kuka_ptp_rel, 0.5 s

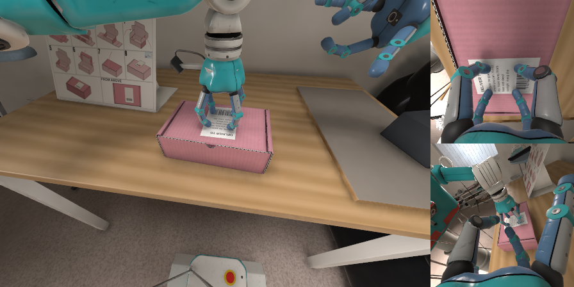R joints 88 66 -113 95 23 55 -147, 451 -152 988, -8 97 -21, 33 -17 -93, 17, tips 0 -15 123, 96 0 108, 0 15 123, -94 0 110. L joints 65 17 -64 85 64 -94 -67, 434 18 828, 1 0 -100, 79 62 0, 56, tips 0 35 123, 34 0 123, 0 -35 123, -35 0 123. Torso joints 433. Base. Head 5 46. Camera 157 7 1026, 69 6 -72, 9 -100 0

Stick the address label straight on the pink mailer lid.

R: PTP_REL {A1 -0.06, A2 -0.13, A3 0.00, A4 -0.24, A5 0.01, A6 0.13, A7 0.04}
R: GRIP(17.3)
L: PTP_REL {A1 0.34, A2 -1.24, A3 -0.30, A4 -4.63, A5 -0.33, A6 1.73, A7 -2.89}
L: GRIP(56.7)
